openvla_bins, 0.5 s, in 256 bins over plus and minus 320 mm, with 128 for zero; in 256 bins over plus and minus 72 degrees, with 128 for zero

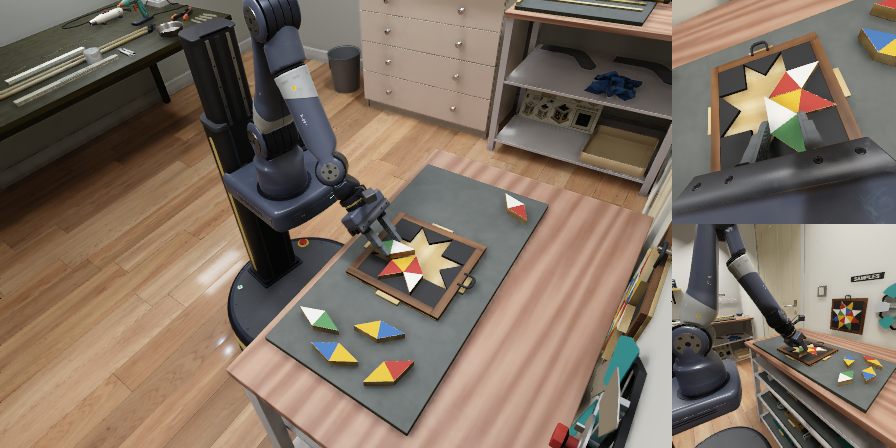R 126 48 1063, 61 77 19, -60 60 -52, 40. Base. Camera 845, -10 -72 -69

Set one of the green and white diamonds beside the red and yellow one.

130 132 130 128 128 128 69 128 128 128
